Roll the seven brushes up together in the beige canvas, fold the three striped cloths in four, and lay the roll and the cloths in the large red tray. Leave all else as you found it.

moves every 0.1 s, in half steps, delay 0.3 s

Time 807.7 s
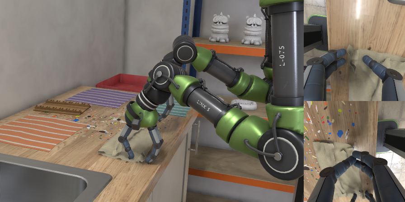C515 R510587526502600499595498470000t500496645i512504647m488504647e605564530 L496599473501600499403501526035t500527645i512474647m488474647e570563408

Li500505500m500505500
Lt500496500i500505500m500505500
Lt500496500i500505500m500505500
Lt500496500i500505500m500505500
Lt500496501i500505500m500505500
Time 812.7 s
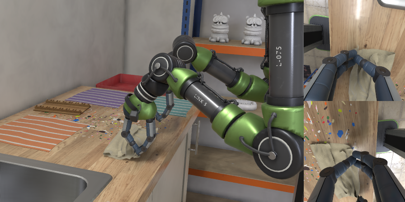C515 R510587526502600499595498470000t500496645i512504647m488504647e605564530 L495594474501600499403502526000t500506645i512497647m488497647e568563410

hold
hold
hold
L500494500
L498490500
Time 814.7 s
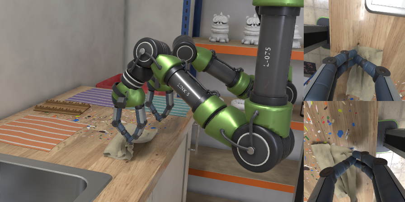C515 R510587526502600499595498470000t500496645i512504647m488504647e605564530 L489586474509600497404510526000t500506645i512497647m488497647e560565419

hold
hold
hold
hold
hold
hold
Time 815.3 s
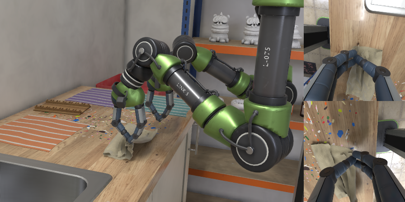C515 R510587526502600499595498470000t500496645i512504647m488504647e605564530 L489585474510599497404510526000t500506645i512497647m488497647e559565420

hold
hold
hold
hold
hold
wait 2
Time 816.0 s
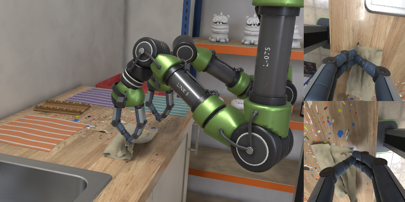C515 R510587526502600499595498470000t500496645i512504647m488504647e605564530 L489585474510599497404510526000t500506645i512497647m488497647e559565420

hold
hold
hold
hold
hold
hold
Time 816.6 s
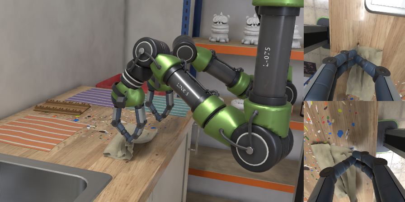C515 R510587526502600499595498470000t500496645i512504647m488504647e605564530 L489585474510599497404510526000t500506645i512497647m488497647e559565420

hold
hold
hold
hold
hold
hold
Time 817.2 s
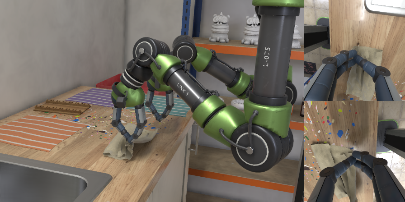C515 R510587526502600499595498470000t500496645i512504647m488504647e605564530 L489585474510599497404510526000t500506645i512497647m488497647e559565420

hold
hold
hold
hold
hold
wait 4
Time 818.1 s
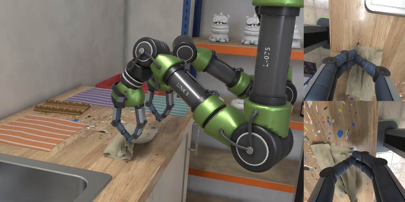C515 R510587526502600499595498470000t500496645i512504647m488504647e605564530 L489585474510599497404510526000t500506645i512497647m488497647e559565420

hold
hold
hold
hold
hold
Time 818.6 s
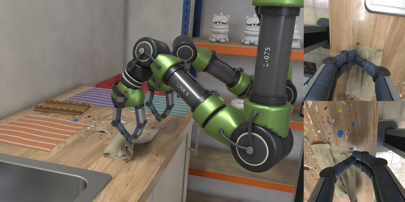C515 R510587526502600499595498470000t500496645i512504647m488504647e605564530 L489585474510599497404510526000t500506645i512497647m488497647e559565420

hold
hold
hold
hold
hold
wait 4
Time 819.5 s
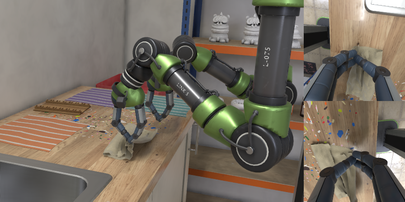C515 R510587526502600499595498470000t500496645i512504647m488504647e605564530 L489585474510599497404510526000t500506645i512497647m488497647e559565420

hold
hold
hold
hold
hold
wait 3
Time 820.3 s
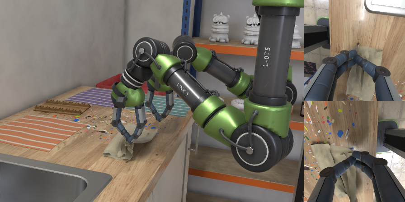C515 R510587526502600499595498470000t500496645i512504647m488504647e605564530 L489585474510599497404510526000t500506645i512497647m488497647e559565420

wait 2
R496500498t500501500 L506502498500500502500
R492502497t500499500i500501499m500501499 L508504497
R486504495500498500500t500494501i500505500m500505500 L512508497500500504500
R484506495t500491500i500508500m500508500 L512510499502500506500
R480508495i500508500m500508500 L514512499502500506500
R480508495500498500500t500495500 L516514499502500506500
